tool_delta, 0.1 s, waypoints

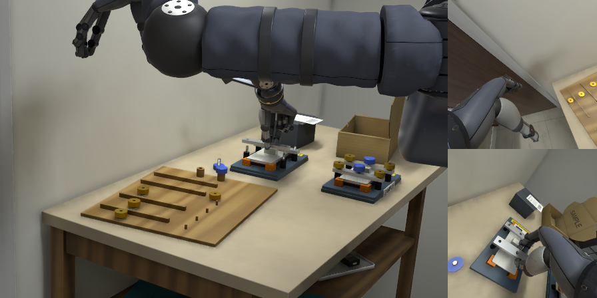R 143 505 1745, 1 100 3, 43 -3 90, 14, tips 15 32 124, 24 61 125, 7 61 125, -10 43 56, -22 41 51. L -164 221 1255, 0 100 0, 95 0 -30, 96, tips 15 12 123, 21 -106 124, 4 -106 125, -13 -107 122, -28 -104 102. Base. Camera 578, 2 29 96, 100 -6 0

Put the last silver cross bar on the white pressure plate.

R503503504500500502486t503524491i498489496m498489494r500500500l500500500 L500500500 B500500500
